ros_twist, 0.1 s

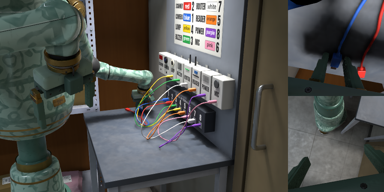R 358 -233 1165, -24 26 -93, 39 91 16, 110. L 130 679 835, -26 28 -93, -75 -66 1, 30. Base. Camera 766 -740 1394, -38 88 -30, 92 39 -2

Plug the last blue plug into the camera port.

right_twist: {linear: {x: 0.000, y: 0.000, z: 0.000}, angular: {x: 0.00, y: 0.00, z: 0.00}}
right_gripper: {position: 0.110}
left_twist: {linear: {x: 0.000, y: 0.000, z: 0.000}, angular: {x: 0.00, y: 0.00, z: 0.00}}
left_gripper: {position: 0.000}
cmd_vel: {linear: {x: 0.000, y: 0.000}, angular: {z: 0.00}}
